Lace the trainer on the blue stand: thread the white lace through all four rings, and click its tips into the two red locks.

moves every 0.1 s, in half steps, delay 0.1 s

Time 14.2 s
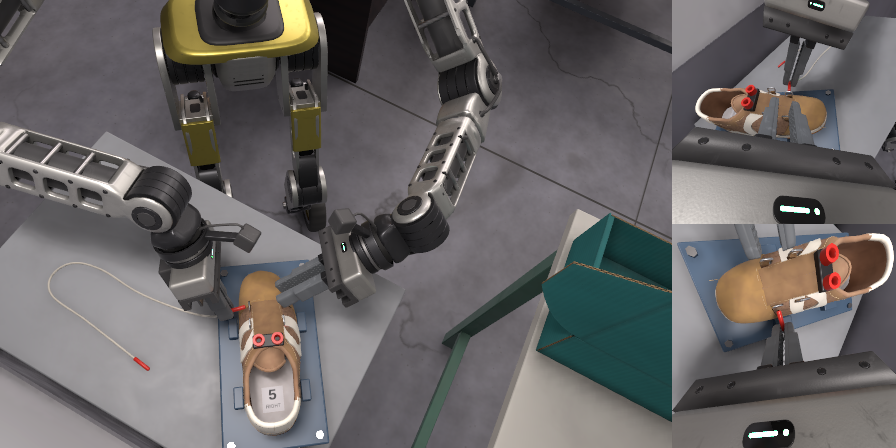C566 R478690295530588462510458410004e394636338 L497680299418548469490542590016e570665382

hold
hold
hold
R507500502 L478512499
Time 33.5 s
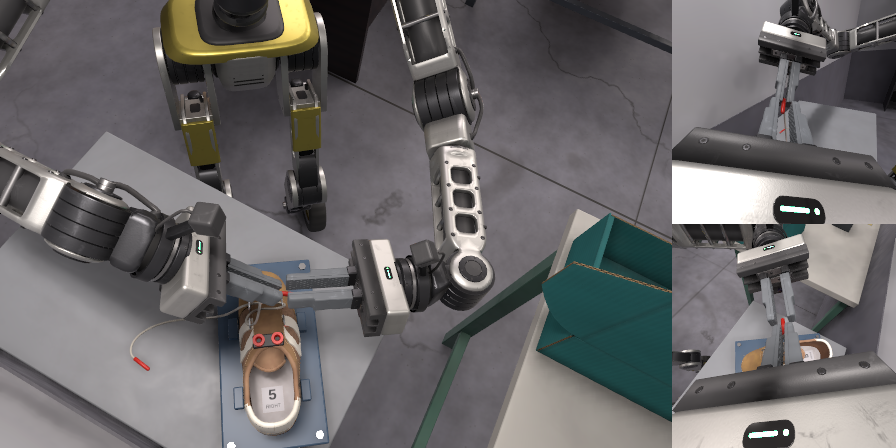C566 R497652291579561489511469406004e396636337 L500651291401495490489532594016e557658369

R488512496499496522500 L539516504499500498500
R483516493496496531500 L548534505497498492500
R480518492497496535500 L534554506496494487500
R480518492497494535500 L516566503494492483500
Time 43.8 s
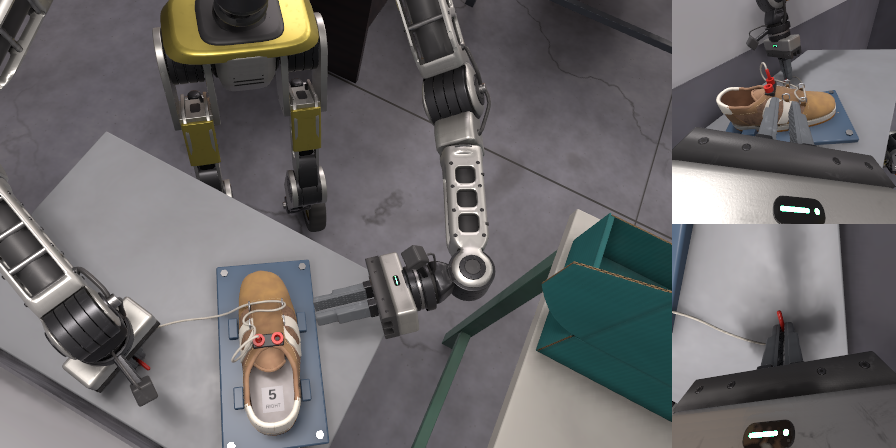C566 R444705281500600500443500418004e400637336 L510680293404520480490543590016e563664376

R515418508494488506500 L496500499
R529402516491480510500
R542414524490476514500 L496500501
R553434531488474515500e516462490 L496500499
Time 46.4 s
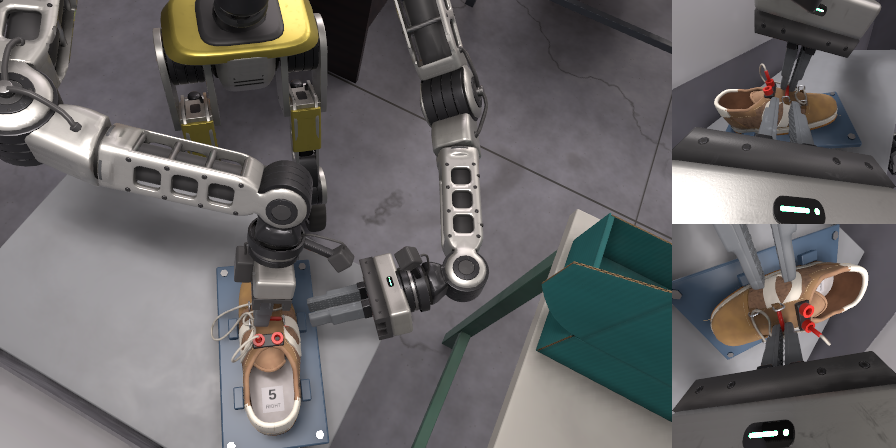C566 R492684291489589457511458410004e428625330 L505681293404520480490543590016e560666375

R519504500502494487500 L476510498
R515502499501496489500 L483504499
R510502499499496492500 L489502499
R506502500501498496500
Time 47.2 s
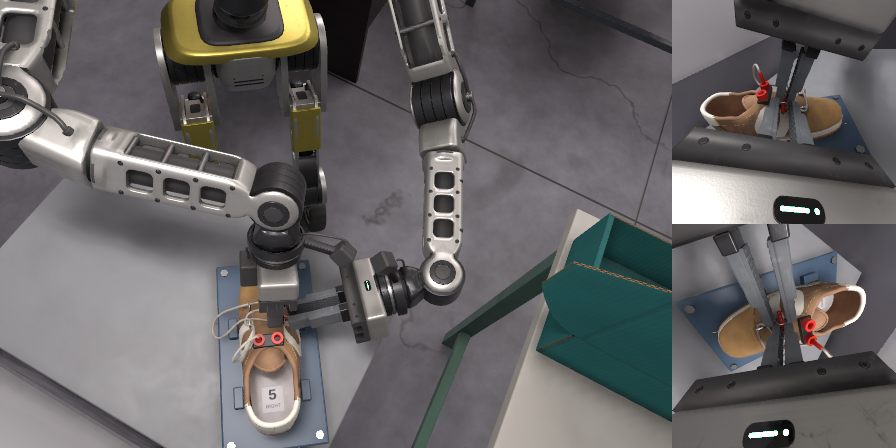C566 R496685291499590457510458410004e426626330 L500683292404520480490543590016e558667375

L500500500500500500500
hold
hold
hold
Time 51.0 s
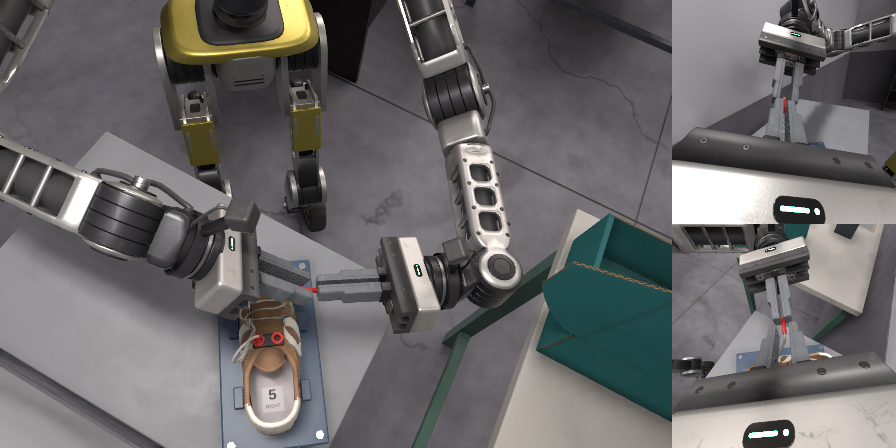C566 R505651292580559490511469405015e401634334 L508650292401495491489531594005e561657370

hold
R500500500500500500484
hold
hold
hold
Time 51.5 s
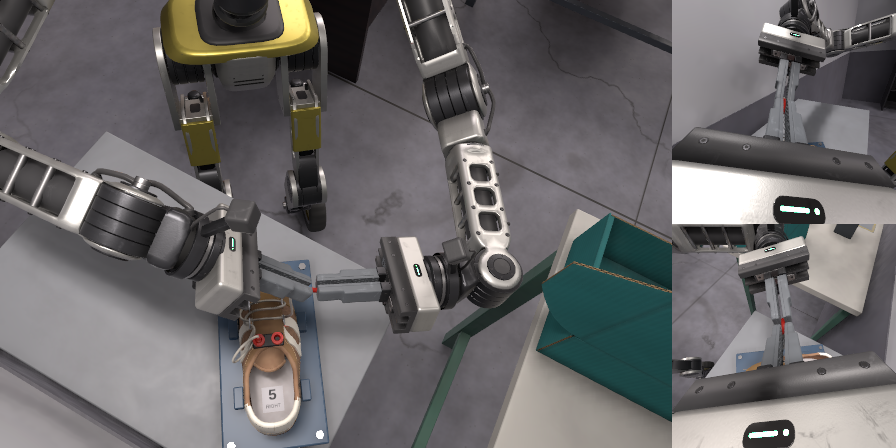C566 R506651292580559490511469405004e402634334 L508650292401495491489531594005e561657369

hold
hold
L500500500500500500511
hold
hold
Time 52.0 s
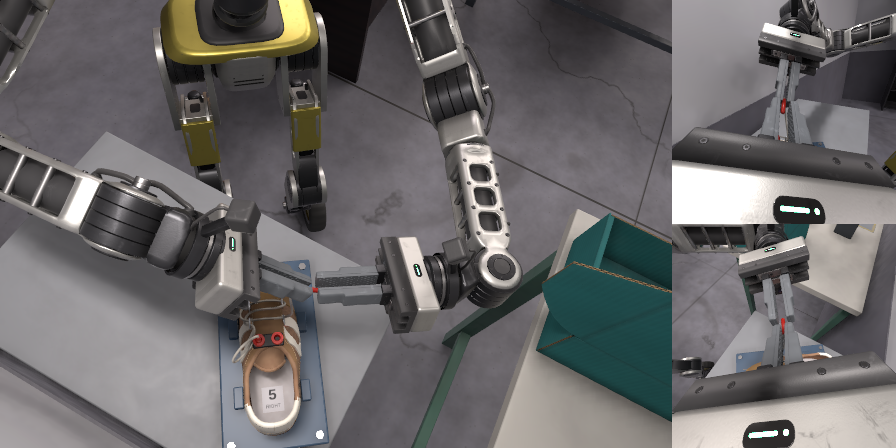C566 R506651292580559490511469405004e402634334 L508650292401495491490531594016e561657369

hold
R499502498496494506500 L513506502499498498500
R498508494491484516500 L537518504499498496500
R499512492486478522500 L539538504497496492500
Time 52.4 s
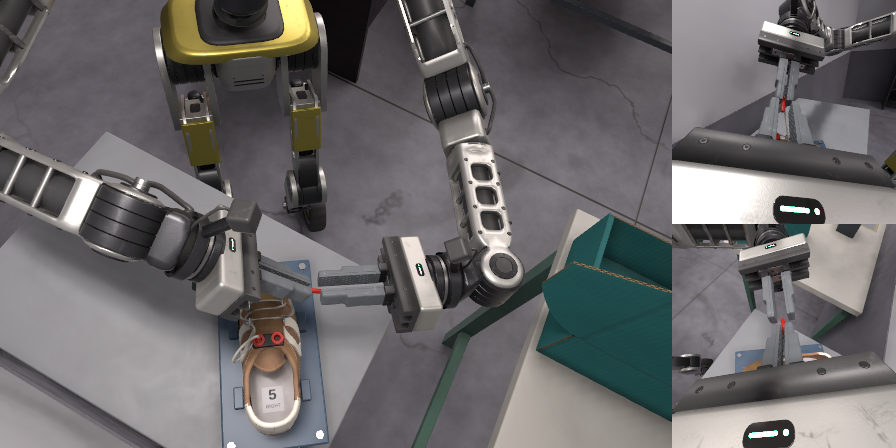C566 R505652291577563492517467407004e403633334 L512652293401496490489532594016e562657370

R501514491487476523500 L515558501496494487500
R497514492487474523500 L494570502494494481500
R497512491484474522500 L487568500494494481500
R497512491484476522500 L487562500494494483500
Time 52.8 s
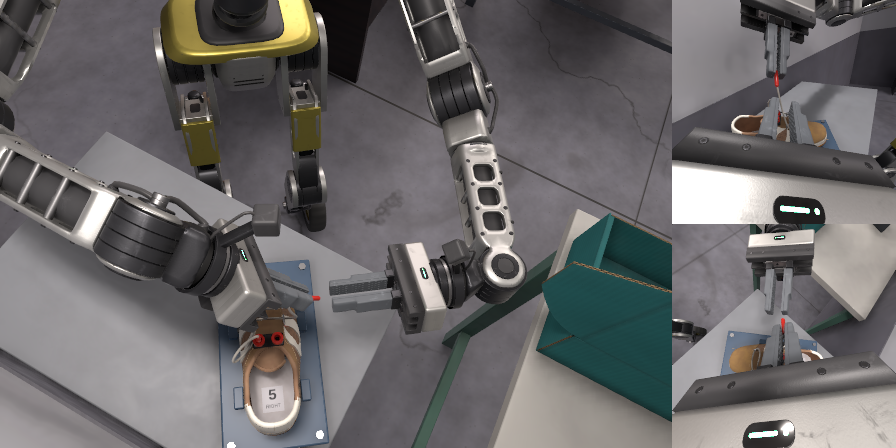C566 R505654290567575498540462417004e411629331 L513665293401507485489537592016e563661373

R497514491485476524500 L487554500495494485500
R497512491485474524500 L490546501496496487500
R497512491485474524500 L494540500497496491500
R496512489484476522500 L494532500497496492500e504504507
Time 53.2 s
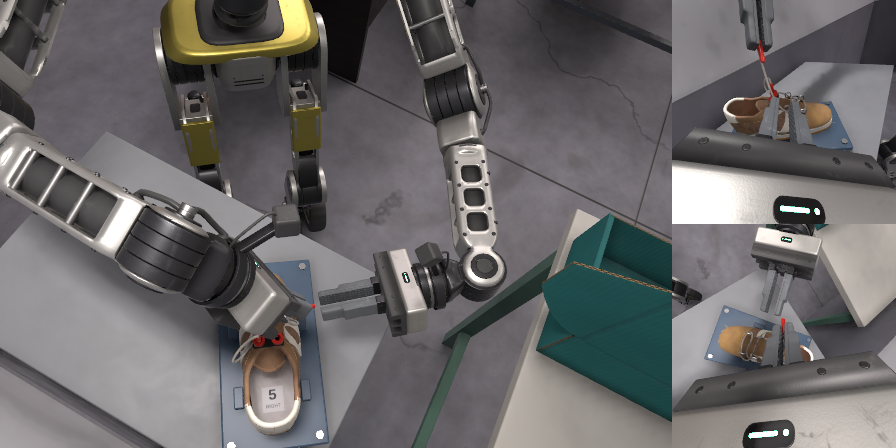C566 R504657288555584500559462429004e417625330 L511674293403515482490541591016e563663375

R496512489484476522500 L494524500497498492500
R496512489487476523500 L497518499498498494500
R496512489487476523500 L497514499499498496500
R496512489484476522500
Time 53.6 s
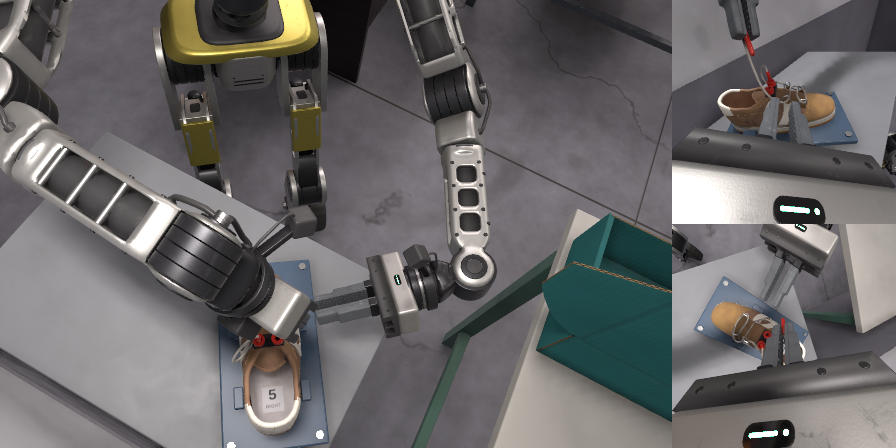C566 R504660285540592499577467445004e425621330 L510679293404519480490542590016e563664376

R496512489484476522500 L500502500
R496510489484474522500
R495512491484474522500
R495512491484476522500
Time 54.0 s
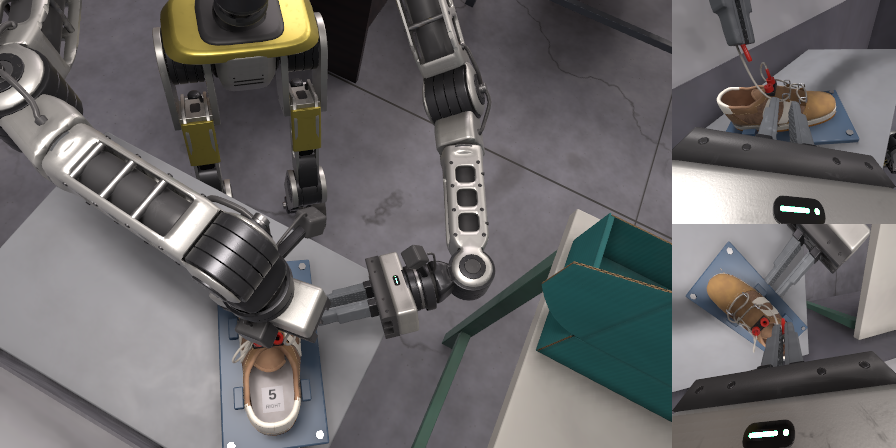C566 R503662283525597494590475465004e432618330 L510680293404520479490543590016e563664376

R493512492482476523500
R493514492482474521500
R492514494483474518500
R489516499480476517500
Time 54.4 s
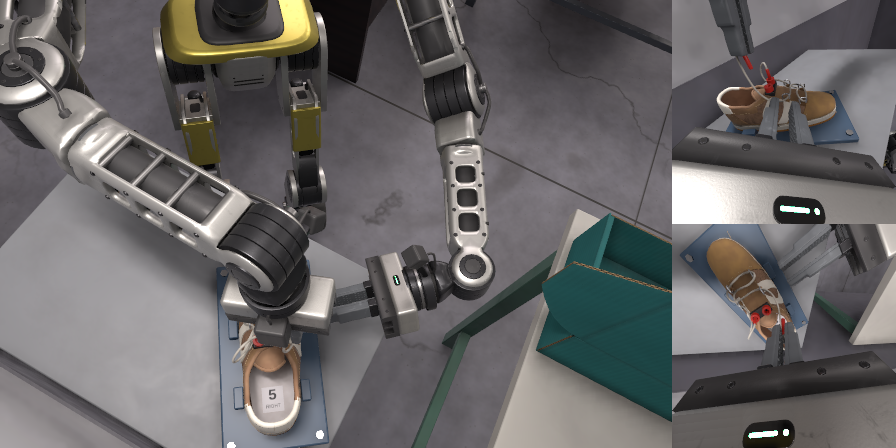C566 R501665281511598485598487485004e436617331 L510680293404520480490543590016e563664376

R487518504478474516500
R486520509479476513500
R487520511482480510500
R489516510487484506500
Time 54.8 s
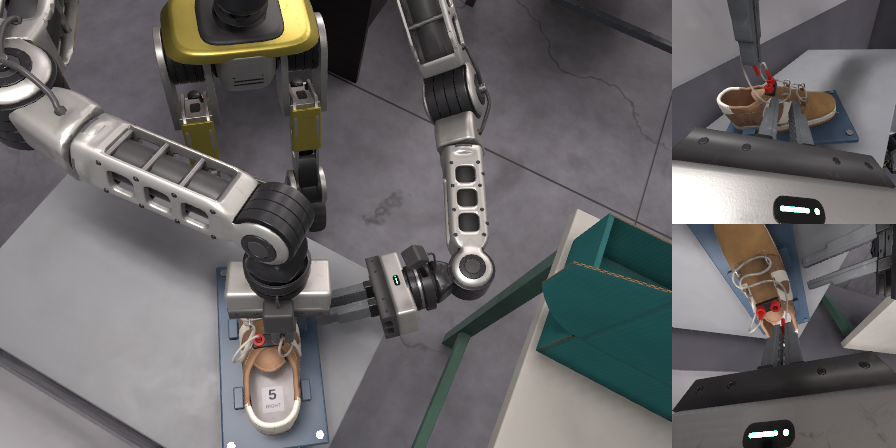C566 R498669283504595470600498506004e431617330 L510680293404520480490543590016e563664376

R494510506492490503500
R497504503496494501500
R499502503
hold
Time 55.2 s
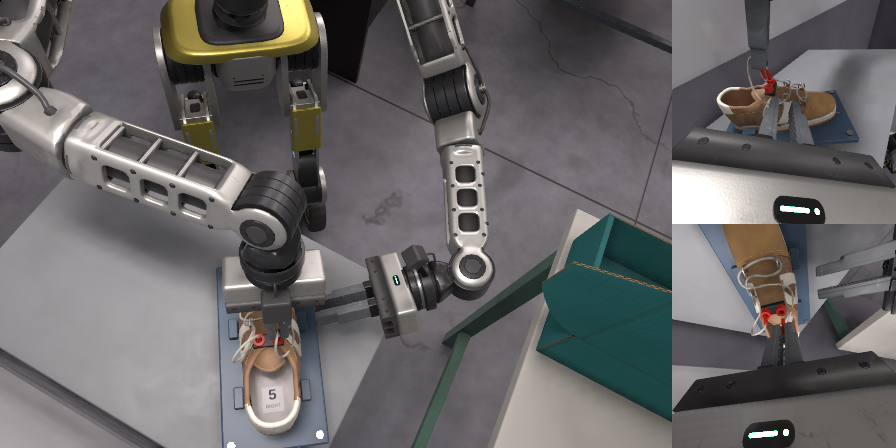C566 R497671284504594467599500511004e428617330 L510680293404520480490543590016e563664376

hold
R500500500498500501500
hold
R500500500500500500500
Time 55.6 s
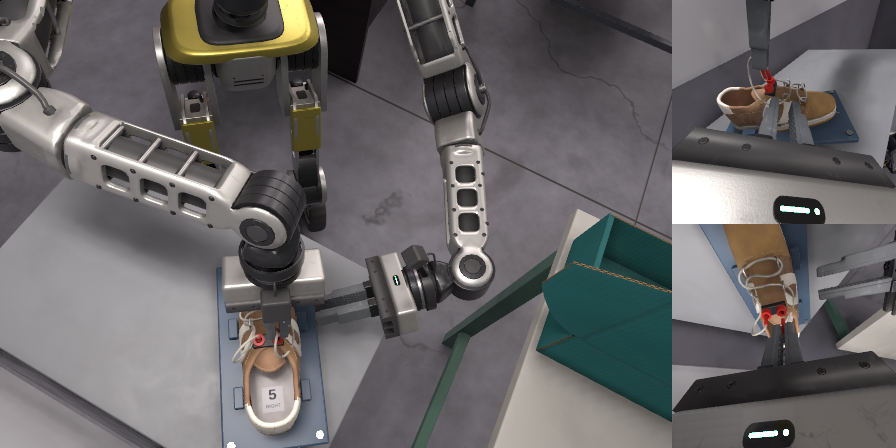C566 R497671284504594466599500512004e428617330 L510680293404520480490543590016e563664376

hold
hold
R500512500
R498524501
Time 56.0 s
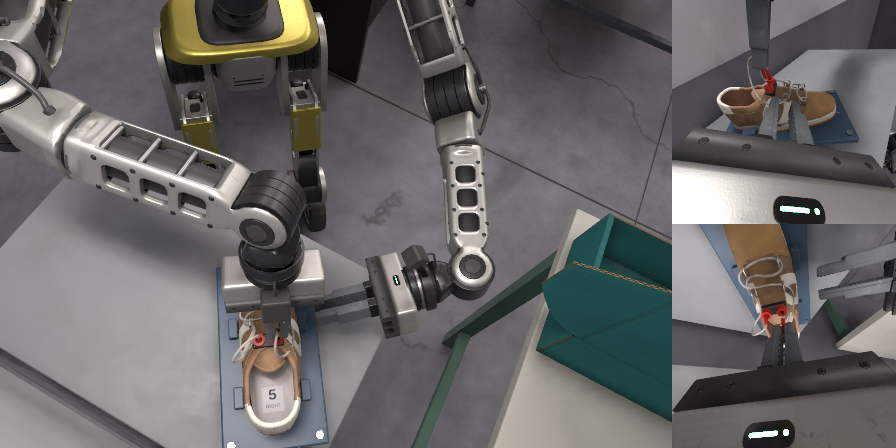C566 R497671284504594466599500511004e428617330 L510680293404520480490543590016e563664376

R498526501
R498520501
R500516500
R500518500
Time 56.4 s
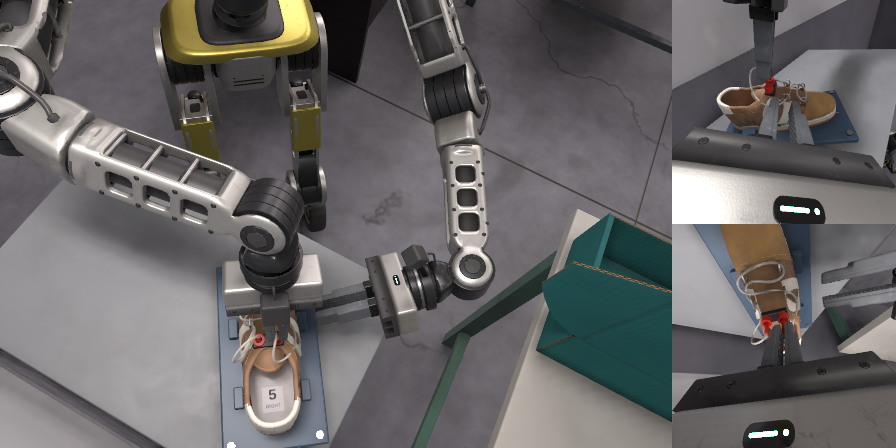C566 R497675284504594466599500511004e428619330 L510680293404520479490543590016e563664376

R500520500
R500522500
R500522500
hold
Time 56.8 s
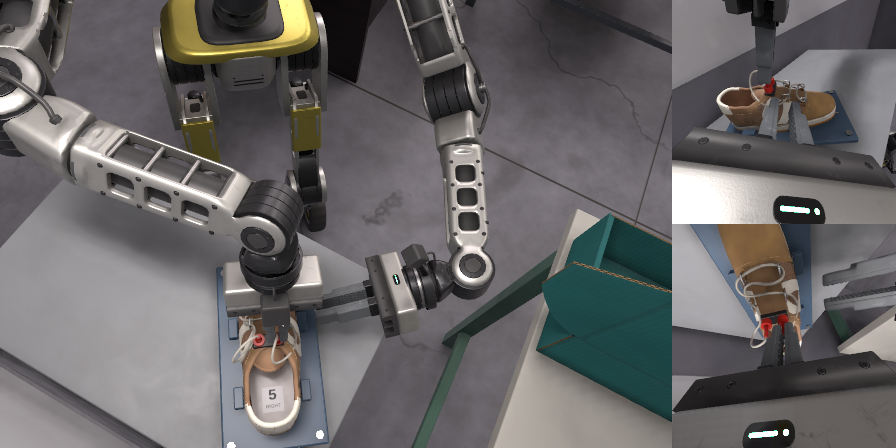C566 R497677284504594465599500511005e428620330 L510680293404520479490543590016e563664376

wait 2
R498506501
R498500501
R498498501
hold
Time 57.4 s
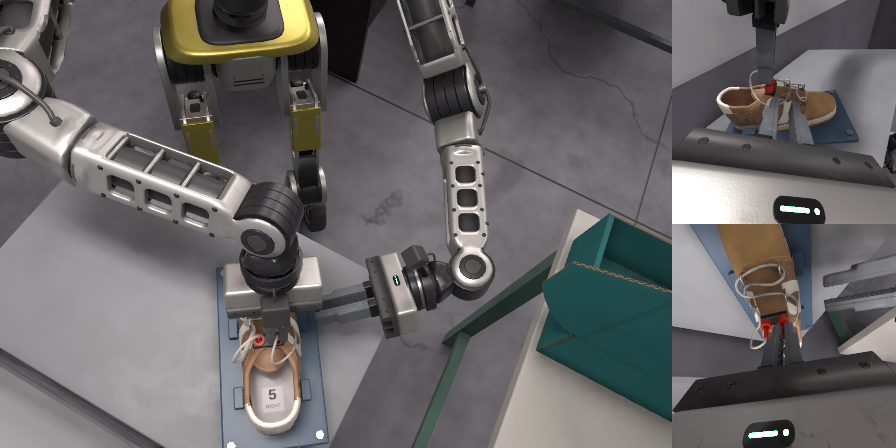C566 R497677284504594466599500512004e428620330 L510680293404520480490543590016e563664376

hold
R500498500500500500510
R500498500500500500508
hold
hold
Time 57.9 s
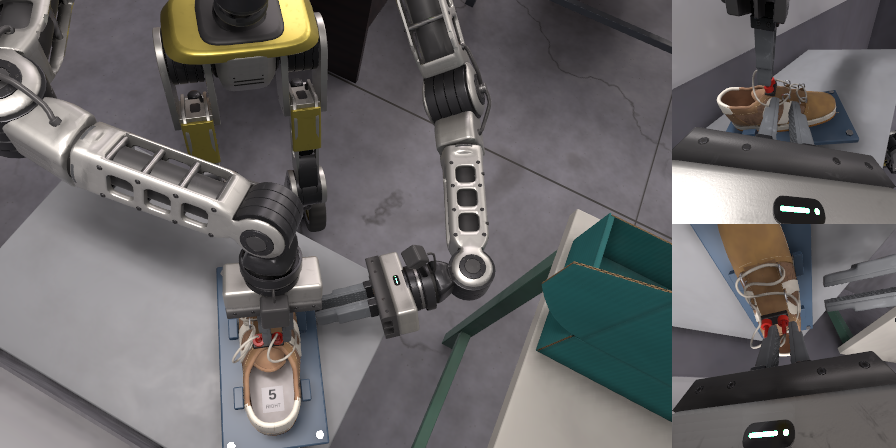C566 R497677284505594466599499512012e428620330 L510680293404520480490543590016e563664376

R499478503 L503484509500500500518
R497440503 L508456525
R482418510500500500521 L515438537500500500535
R457424523 L515432539
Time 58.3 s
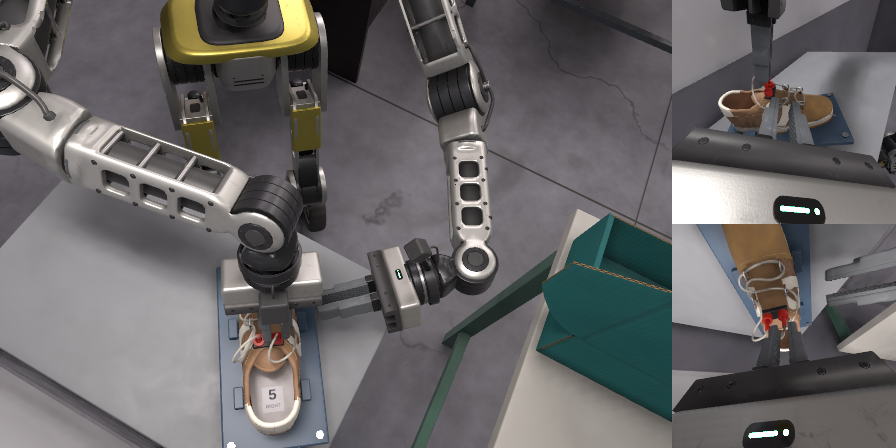C566 R497671284505594466599499512012e427617330 L511676295404520479490543590016e566665379

R439440531501500502524 L512436536500500500540
R433450533 L509442533500500500540
R437458532500500500515 L510450530500500500540
R444466529 L510458524501502502517
